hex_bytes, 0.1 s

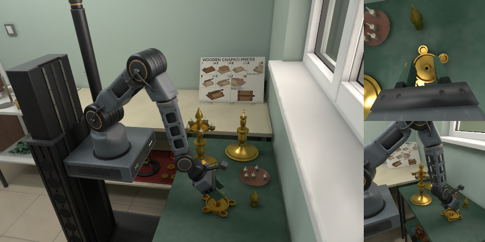R 91 685 720, 63 77 -6, -10 0 -99, 40. Base. Camera 757, -3 47 88, 100 6 0

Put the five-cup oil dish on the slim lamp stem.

7FD804806800800800923800800800
